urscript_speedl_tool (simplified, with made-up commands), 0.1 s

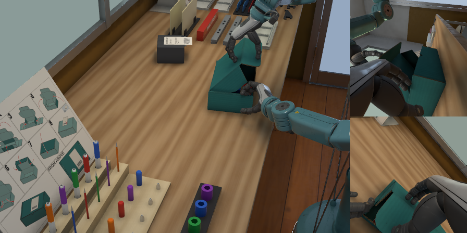R 240 693 1415, 21 98 -4, -96 22 18, 60, tips 15 9 125, 21 84 125, 4 84 125. L 237 812 1323, -58 62 53, -17 55 -82, 47, tips 15 -17 125, 19 -80 126, 4 -77 125. Base. Camera 879, 0 55 84, 100 -1 0

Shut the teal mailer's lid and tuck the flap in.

right: speedl(in_tool([0.010, 0.006, 0.031, -0.59, 0.00, 0.04]), a=5)
right: rq_move(99)
right: set_thumb([0.000, 0.000, 0.000])
right: set_index([-0.010, 0.002, 0.000])
right: set_middle([0.000, 0.000, 0.000])
left: speedl(in_tool([0.000, 0.000, 0.000, 0.00, 0.00, 0.00]), a=5)
left: rq_move(142)
left: set_thumb([0.000, 0.000, 0.000])
left: set_index([0.000, 0.016, 0.005])
left: set_middle([0.000, 0.000, 0.000])
set_base([0.000, 0.000, 0.00])
